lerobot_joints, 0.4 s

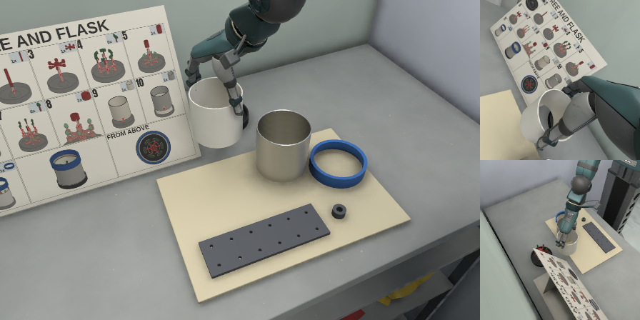R joints -18 48 99 -3 0, 639 209 165, -1 0 -100, 95 32 -1, 93, tips 15 -9 124, 21 98 125, 4 99 125. Torso joints 817. Base. Camera 131 447 573, 61 -34 -72, -50 -87 -1
{"j1.pos": -18.5, "j2.pos": 48.0, "j3.pos": 98.6, "j4.pos": -3.1, "j5.pos": 0.1, "grip.pos": 97, "thumb_x.pos": 15.5, "thumb_y.pos": -9.2, "thumb_z.pos": 123.9, "index_x.pos": 21.3, "index_y.pos": 98.4, "index_z.pos": 124.8, "middle_x.pos": 4.0, "middle_y.pos": 98.6, "middle_z.pos": 125.4, "t1.pos": 816.6, "forward.pos": 0.0, "left.pos": 0.0, "turn_left.pos": 0.0}

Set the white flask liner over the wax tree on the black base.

{"j1.pos": -11.9, "j2.pos": 52.4, "j3.pos": 82.1, "j4.pos": 9.2, "j5.pos": 0.0, "grip.pos": 81, "thumb_x.pos": 15.3, "thumb_y.pos": 5.6, "thumb_z.pos": 127.4, "index_x.pos": 21.0, "index_y.pos": 87.4, "index_z.pos": 126.4, "middle_x.pos": 4.0, "middle_y.pos": 92.9, "middle_z.pos": 125.5, "t1.pos": 816.6, "forward.pos": 0.0, "left.pos": 0.0, "turn_left.pos": 0.0}
